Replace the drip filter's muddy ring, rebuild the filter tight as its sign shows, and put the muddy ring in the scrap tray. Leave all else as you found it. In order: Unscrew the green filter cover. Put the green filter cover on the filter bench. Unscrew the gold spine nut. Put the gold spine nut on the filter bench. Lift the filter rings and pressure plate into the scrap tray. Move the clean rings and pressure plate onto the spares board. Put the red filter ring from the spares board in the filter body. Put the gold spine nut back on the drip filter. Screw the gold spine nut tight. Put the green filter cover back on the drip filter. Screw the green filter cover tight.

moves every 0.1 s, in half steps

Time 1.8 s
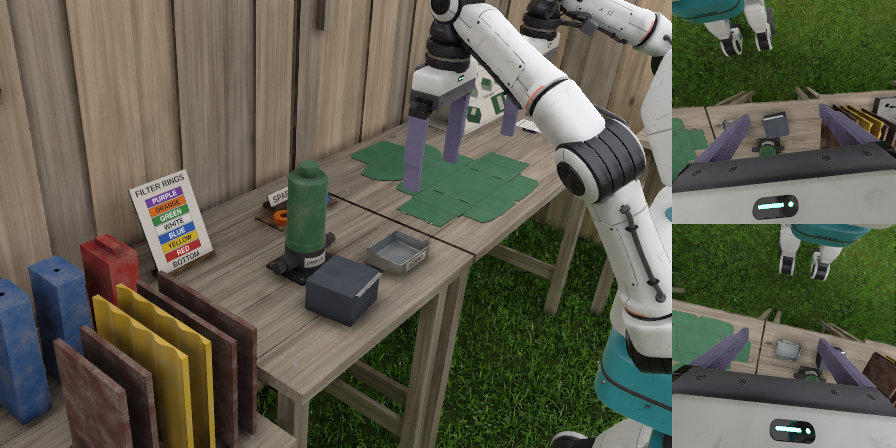C529 R595616557500600500445500417128e664579554 L542614487500600500444500417128e584582436

hold
R500496500 L500496500
R500488500e500488500 L500488500e500488500
R500476500e502474500 L500476500e500474498
R500466500e502462500 L500464500e500462498
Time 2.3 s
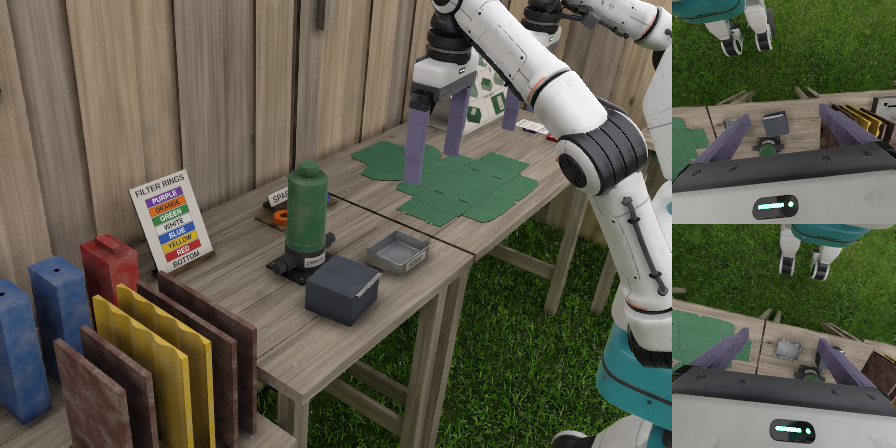C529 R596612557500600500445500417128e664576554 L542610487500600500444500417128e584579436

R500456500e498460500 L500456500e500458502
R500446500e494460497 L500448500e505456511
R500452500e496460497 L500452500e503458506
R500460500e500460500 L500458500e500458500
R500460500e500458502 L500460500e498460498
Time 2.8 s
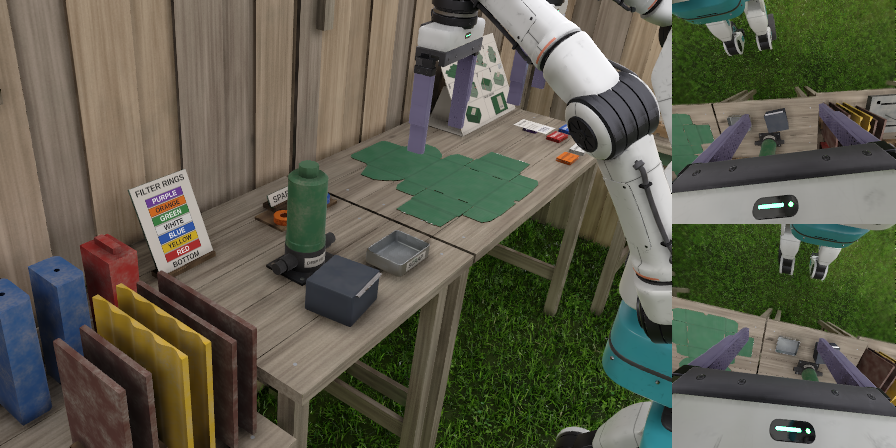C529 R596601557500600500445500417128e664565554 L542598487500600500445500417128e584568437

R500458500e500458500 L500460500e500458500
R500458500e500458500 L500458500e502458502
R500458500e500458500 L500458500e502458502
R500460500e500458500 L500458500e502458500
R500460500e500460500 L500460500e500458500
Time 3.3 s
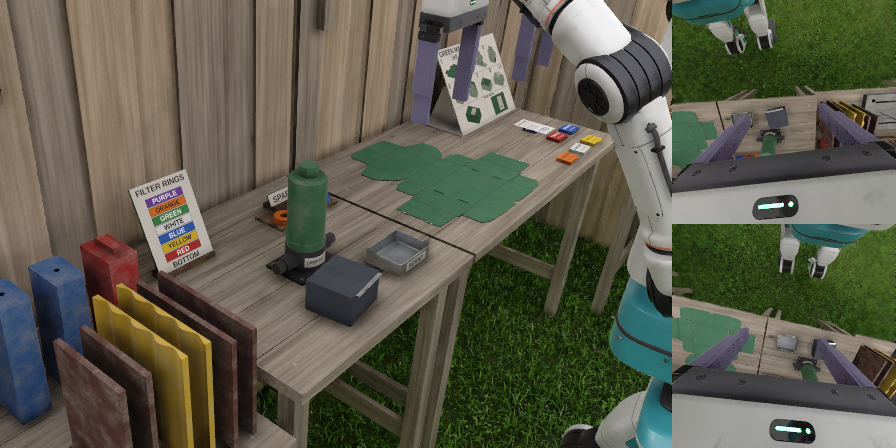C529 R596588557500600500445500417128e663554554 L542585487500600500444500417128e585556437

R500460500e500460500 L500460500e498460500
R500460500e500460500 L500460500e500460500
R500460500e500460500 L500460500e500460500
R500462500e502460500 L500462500e496460497
R500460500e500460500 L500460500e498460498
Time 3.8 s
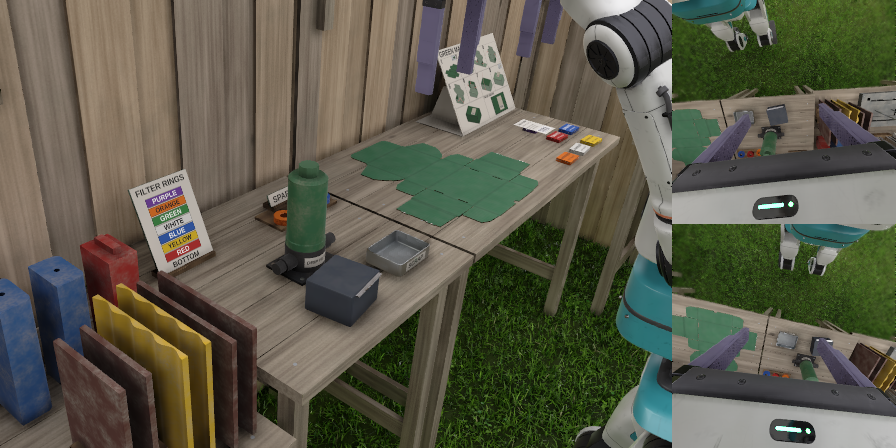C529 R596577557500600500445500417128e663543554 L542575487500600500445500417128e584545437

R500464500e502458502 L500464500e495462495
R500472500e508458503 L500472500e495460489
R500484500e506472503 L500486500e497474492
hold
hold
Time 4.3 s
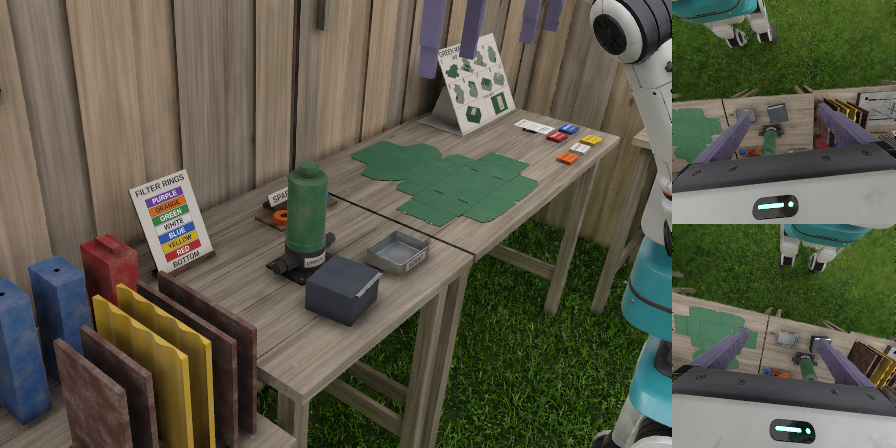C529 R596572557500600500445500417128e664534555 L542570487500600500444500417128e584538435

L498498500
hold
hold
B502500503
B507500511
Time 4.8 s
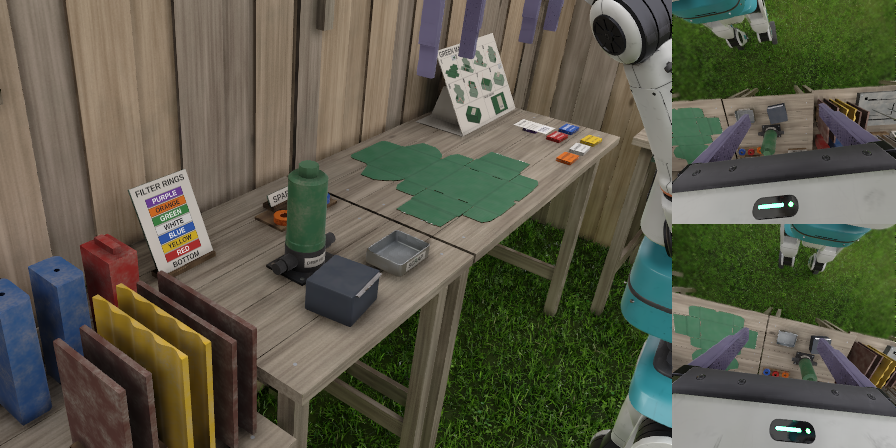C529 R595572557500600500445500416128e664535555 L542569486500600500445500416128e584538435

B516500524
L496502499 B525501538
R494502501 B533502550
R494502499 L496502497 B539502560
B543502567
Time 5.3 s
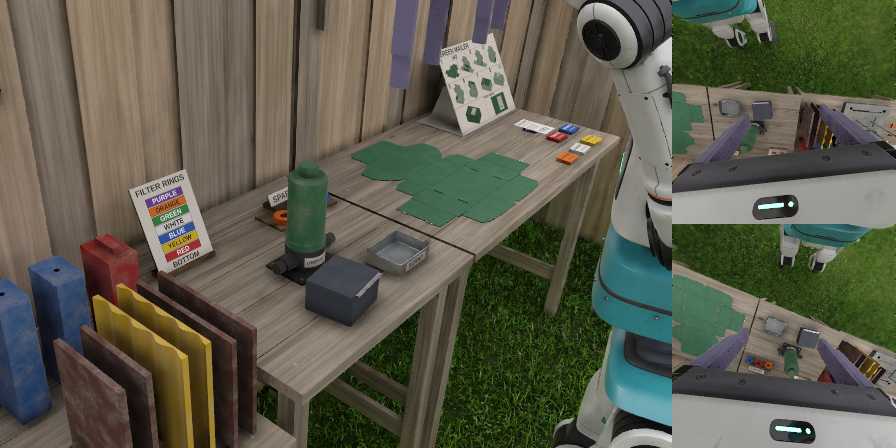C529 R567572551500600500461500408128e639535560 L527570472500600500461500408128e578538430

R498500498 B546503572
B548504574
L498500498 B548503574
B546503571
B542503565
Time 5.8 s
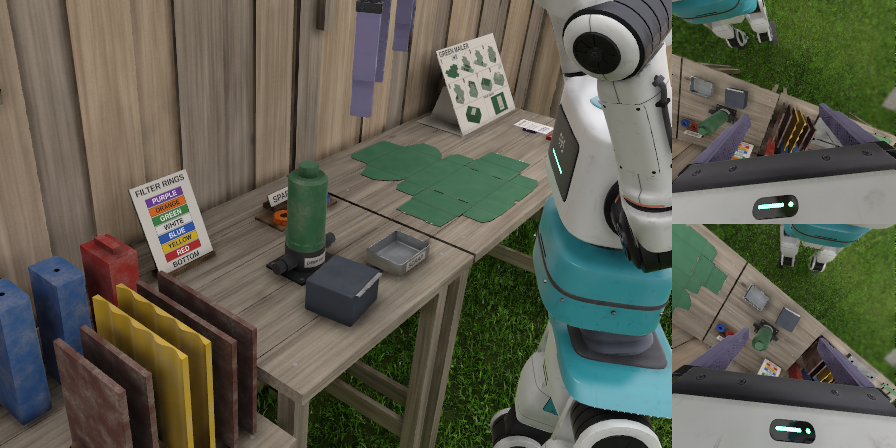C529 R527572531500600500487500401128e594535560 L510570444500600500487500401128e571538418

B536502556
B529501546
R504498503 B522501534
L504498503 B514501521
L502498502
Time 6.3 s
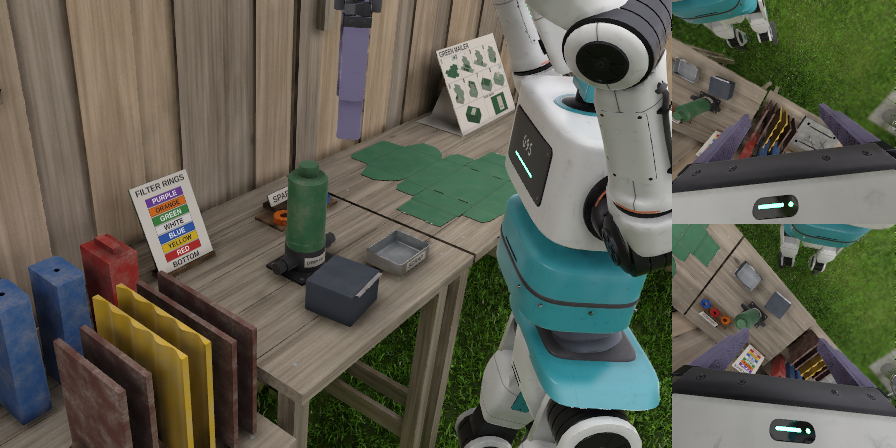C529 R509572517501600500501500400128e569535554 L504570429500600500501500400128e568538410

R504498503 L501498504
hold
hold
hold
hold
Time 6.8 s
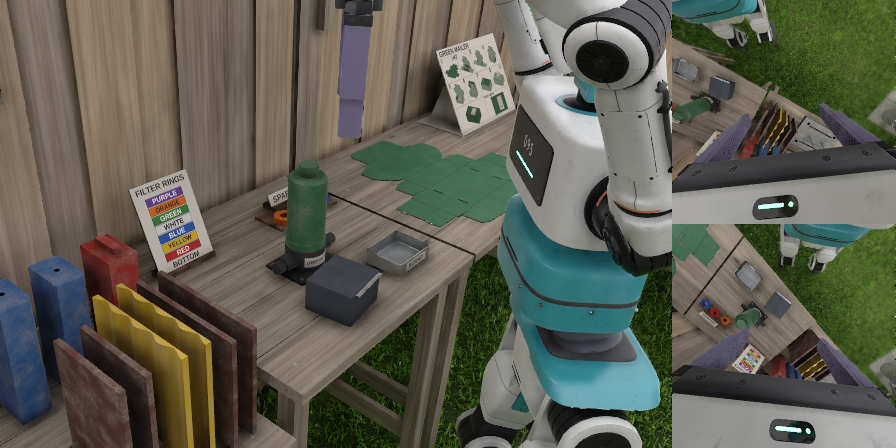C529 R510572518500600500500500400128e569535554 L505570430500600500500500400128e568538410

hold
R500500502500502500460
R497506504500514500460
R497514510500530500460e495504520
R494524517500556500500e489510539
